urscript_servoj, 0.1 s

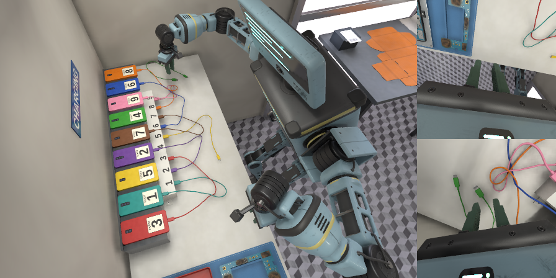R joints 113 78 -83 92 90 -92 -123, 470 -524 943, 1 1 -100, 68 73 2, 27. L joints 137 72 -81 124 111 -110 54, 370 343 1092, 1 1 -100, -2 -100 -2, 23. Torso joints 405. Base. Camera 566 494 1857, -15 -51 -85, -96 29 0
servoj([1.9658, 1.3594, -1.4413, 1.6063, 1.5645, -1.6139, -2.1415]) # right
rq_move(192) # right
servoj([2.3882, 1.2593, -1.4072, 2.1562, 1.9335, -1.9217, 0.9437]) # left
rq_move(201) # left
set_torso([0.405])
set_base([0.000, 0.000, 0.0000])

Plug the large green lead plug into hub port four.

servoj([1.9304, 1.4141, -1.4345, 1.6512, 1.5675, -1.5886, -2.4306]) # right
set_base([0.000, 0.000, 0.0005])
